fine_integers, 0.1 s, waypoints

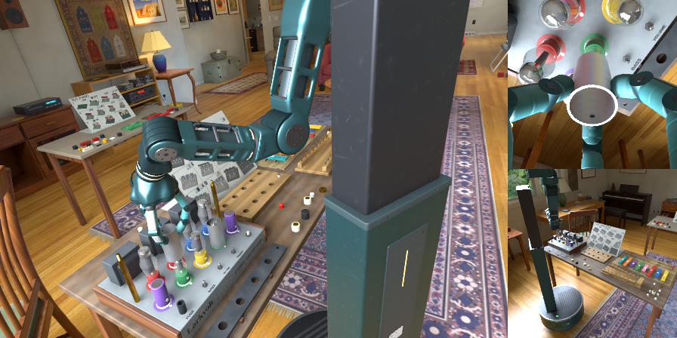R 141 392 217, 1 0 -100, -88 -48 -1, 36, tips 0 -26 152, 23 13 152, -22 13 152. Base. Camera -458 447 627, 80 -39 -45, -49 -86 -12
14075,39239,21705,-26985,15991,-73,3560,0,-2626,15174,2275,1313,15235,-2232,1289,15154,0,0,0

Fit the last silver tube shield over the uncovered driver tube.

13958,39094,19893,-26976,16025,-59,2005,0,-1715,14811,1254,401,14732,-1320,682,14836,0,-4,2
